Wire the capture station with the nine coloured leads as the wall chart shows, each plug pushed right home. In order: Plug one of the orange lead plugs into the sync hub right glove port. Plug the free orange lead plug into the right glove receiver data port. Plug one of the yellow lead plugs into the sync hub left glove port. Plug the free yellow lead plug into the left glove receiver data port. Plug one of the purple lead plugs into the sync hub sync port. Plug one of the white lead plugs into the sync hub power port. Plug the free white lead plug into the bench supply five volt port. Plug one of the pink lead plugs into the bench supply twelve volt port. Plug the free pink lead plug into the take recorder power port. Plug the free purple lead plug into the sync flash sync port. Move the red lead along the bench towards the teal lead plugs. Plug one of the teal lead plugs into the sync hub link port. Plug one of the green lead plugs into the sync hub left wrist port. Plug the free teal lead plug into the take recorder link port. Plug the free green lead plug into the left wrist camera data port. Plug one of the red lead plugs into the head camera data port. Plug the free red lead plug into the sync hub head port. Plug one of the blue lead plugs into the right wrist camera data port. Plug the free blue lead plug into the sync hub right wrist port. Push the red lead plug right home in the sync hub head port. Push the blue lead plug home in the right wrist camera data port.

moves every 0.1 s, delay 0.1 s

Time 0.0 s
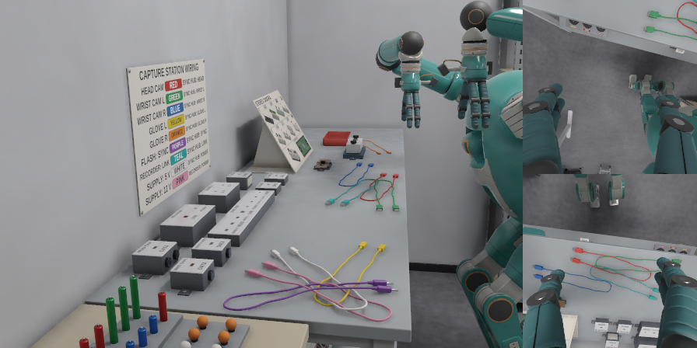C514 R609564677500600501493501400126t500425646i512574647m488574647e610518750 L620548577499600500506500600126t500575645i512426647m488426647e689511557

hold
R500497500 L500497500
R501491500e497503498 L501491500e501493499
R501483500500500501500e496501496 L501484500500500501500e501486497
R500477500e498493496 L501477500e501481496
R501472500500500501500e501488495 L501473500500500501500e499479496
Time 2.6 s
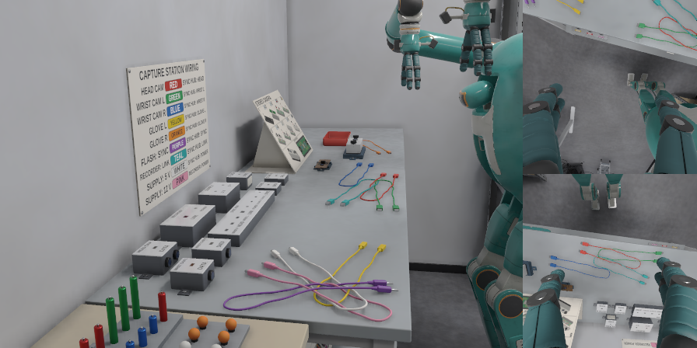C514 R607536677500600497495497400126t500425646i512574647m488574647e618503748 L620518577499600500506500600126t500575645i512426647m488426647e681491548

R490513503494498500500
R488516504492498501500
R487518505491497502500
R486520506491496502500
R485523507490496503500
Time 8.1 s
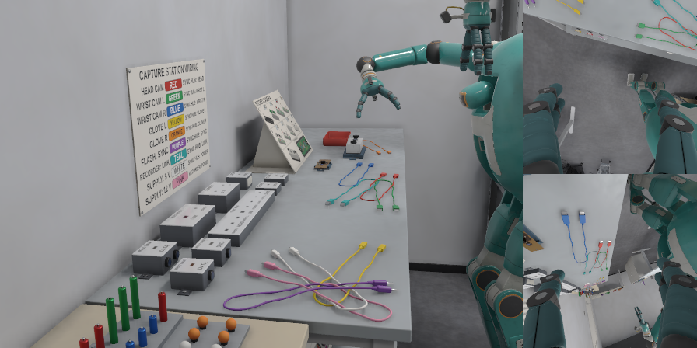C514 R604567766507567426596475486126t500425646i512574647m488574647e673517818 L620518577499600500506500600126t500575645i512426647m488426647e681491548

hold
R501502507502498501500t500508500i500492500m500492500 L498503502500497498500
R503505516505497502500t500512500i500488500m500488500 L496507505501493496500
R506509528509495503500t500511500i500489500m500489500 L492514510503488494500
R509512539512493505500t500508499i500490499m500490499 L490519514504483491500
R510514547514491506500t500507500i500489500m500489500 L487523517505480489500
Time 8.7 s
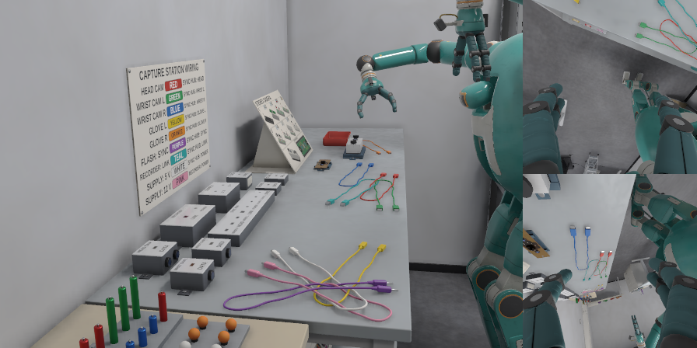C514 R607572781508578438598483492102t500439646i512558647m488558647e675516819 L616525582510599507484495599126t500575645i512426647m488426647e672497547

R511515551516490506500t500506500i500489500m500489500 L486525518505478488500
R512516552517490506500t500506500i500488500m500488500 L486527518505477488500
R512517553517490506500t500507499i500489496m500489496 L487527518505477488500
R512516553517490506500t500508500i500489492m500489492 L487526517506477488500
R512516552517490506500t500508500i500487485m500487485 L487526518506477488500e489511503
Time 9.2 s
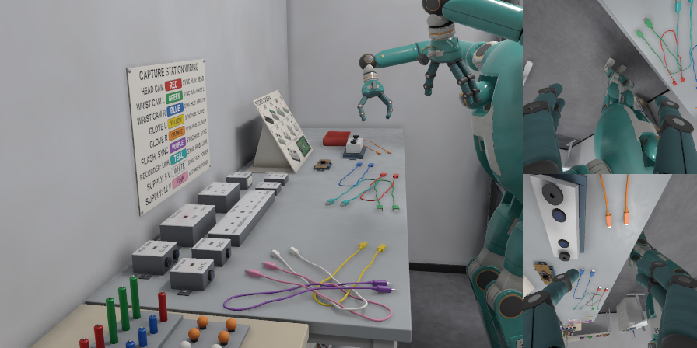C514 R612581811507594466600496509072t500450646i512539641m488539641e680513820 L609540592525593526442493581126t500575645i512426647m488426647e659508549

R512517552517491506500t500509497i500488488m500488488 L487526518506477488500e490512503
R512517550517491506500t500509493i500489492m500489492 L487526518505477488500
R510514543516491506500t500509490i500490497m500490497 L487527517505477488500
R508510534514491506500t500512487i500494499m500494499 L487527517506476488500
R505506521511493504500t500511491i500495500m500495500 L487527518506476488500
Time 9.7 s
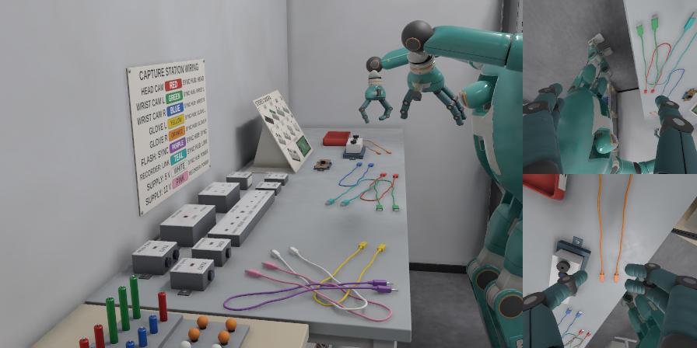C514 R617588834499600492597502525043t500464635i512524631m488524631e687510820 L602553601529583547414502551126t500575645i512426647m488426647e654516550

R503503509507496503500t500508494i500495500m500495500 L488526518506477488500
R501501502504498502500t500506498 L489525517505477488500
R500501500t500505500i500497500m500497500 L489523515505477488500
Rt500508500 L492518512505480489500
Rt500506499i500498499m500498499 L495512508505482491500
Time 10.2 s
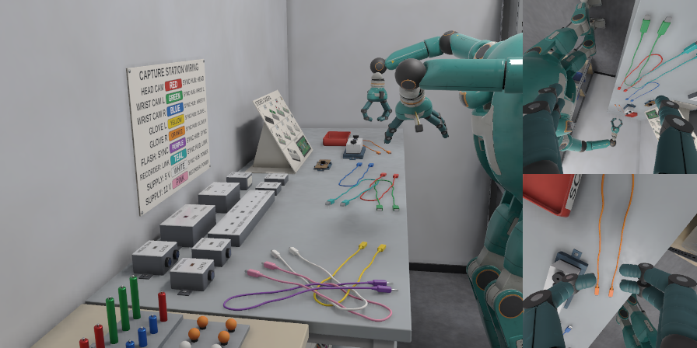C514 R617589837497600499596503529026t500476630i512519631m488519631e688508820 L595566610522571567403519512126t500575645i512426647m488426647e653524550

Rt500502500i500499500m500499500 L498506503503487494500
Rt500502499i500497499m500497499 L500502500502492496500
Rt500507496i500493497m500493497 L500500500
R500500500t500501500i500501500m500501500
Ri500503501m500503501
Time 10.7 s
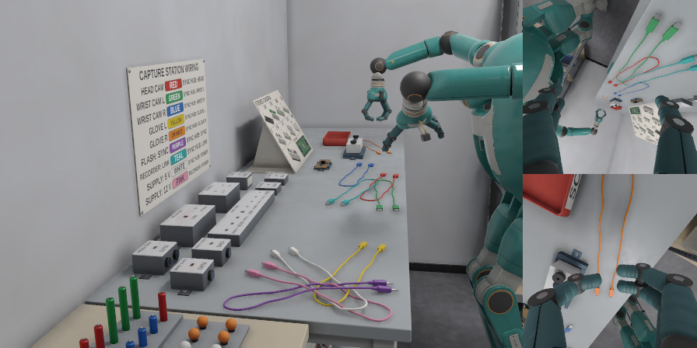C514 R617589837497600499596504529015t500483627i512515629m488515629e688508820 L594567611517567572403526499126t500575645i512426647m488426647e656524549

hold
hold
B501503498
B503508496
B505514493
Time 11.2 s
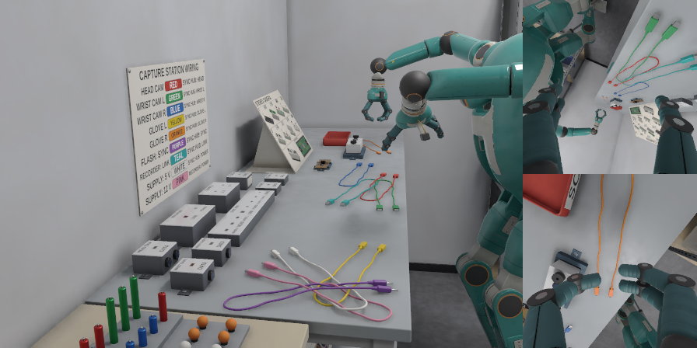C514 R618589836496600499596504528022t500480629i512519630m488519630e689508819 L594567610517567572403525500126t500575645i512426647m488426647e654524548

B506519490
B508524487
B510528485
B511531483
B512533482
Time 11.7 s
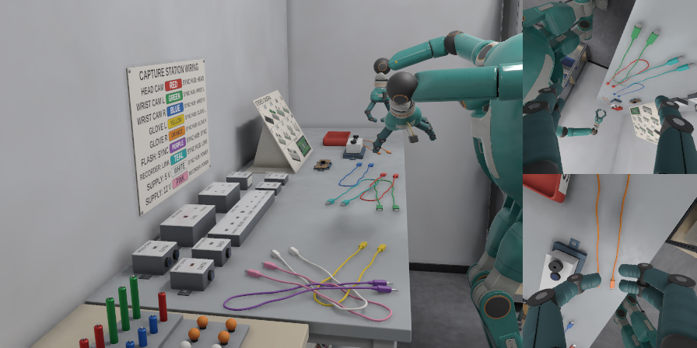C514 R620589827496600499597504523022t500480629i512519630m488519630e690508806 L584567602521567571403525505126t500575645i512426647m488426647e642524537

B512534481
B512535481
B512534481
B511533482
B510530484
